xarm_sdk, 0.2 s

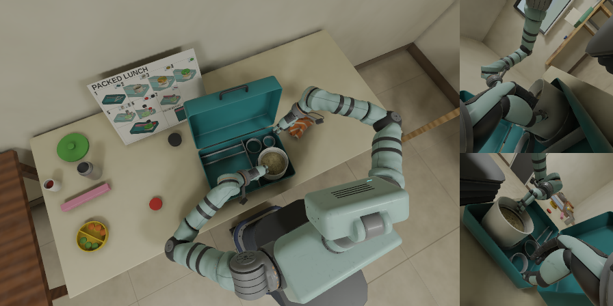R 483 -150 888, 0 0 -100, 0 100 0, 24, tips 13 21 105, 17 57 106, 3 58 105. L 364 0 853, 6 -45 -89, -6 89 -46, 0, tips 16 -33 104, 18 -45 105, 6 -43 105. Base. Camera 227 273 1823, 27 -18 -95, -44 -89 5
right.set_servo_cartesian([482.9, -149.7, 887.7, -180.0, 0.0, -179.9])
right.set_gripper_position(251)
right.move_thumb(13.0, 21.1, 104.5)
right.move_index(17.4, 57.4, 105.5)
right.move_middle(3.3, 57.7, 105.4)
left.set_servo_cartesian([363.6, 0.0, 853.4, -152.8, 1.7, -175.4])
left.set_gripper_position(0)
left.move_thumb(16.3, -32.8, 104.5)
left.move_index(18.4, -45.2, 105.0)
left.move_middle(5.7, -42.8, 104.8)
base.move(0.0, 0.0, 0.0)

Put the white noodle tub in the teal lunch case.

right.set_servo_cartesian([483.0, -150.2, 887.5, -180.0, 0.0, -179.9])
right.set_gripper_position(258)
right.move_thumb(13.1, 21.0, 104.6)
right.move_index(17.4, 57.5, 105.6)
right.move_middle(3.3, 57.6, 105.4)
left.set_servo_cartesian([363.7, -1.4, 853.5, -152.7, 1.8, -175.5])
left.set_gripper_position(7)
left.move_thumb(16.0, -32.6, 104.1)
left.move_index(18.3, -47.2, 105.0)
left.move_middle(5.7, -44.8, 104.8)
